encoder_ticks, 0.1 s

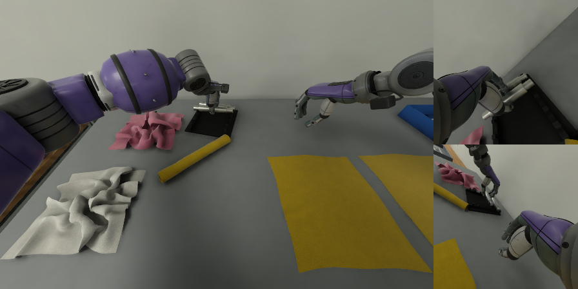R joints 110 72 -74 106 90 -50 -2, 560 -256 963, 14 10 -99, 81 57 17, 19, tips 15 30 124, 21 64 125, 4 63 125, -13 64 122. L joints 117 22 -88 78 52 -58 52, 686 12 919, 14 -4 -99, -96 25 -14, 19, tips 16 -30 124, 21 -64 125, 5 -64 125, -12 -63 121. Torso joints 358. Base. Head 0 46. Camera 188 0 1239, 70 0 -72, 0 -100 0
3305,2866,1209,3254,3069,1482,2025,19,15,30,124,21,64,125,4,63,125,-13,64,122,3384,2298,1046,2937,2645,1391,2638,19,16,-30,124,21,-64,125,5,-64,125,-12,-63,121,358,0,0,2048,2048,2570

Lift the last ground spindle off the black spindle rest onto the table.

3309,2855,1208,3256,3046,1479,2056,27,15,24,124,21,70,125,4,70,125,-13,70,122,3392,2309,1051,2955,2651,1380,2638,4,18,-58,114,20,-48,120,5,-55,122,-12,-62,121,358,0,0,2048,2048,2568
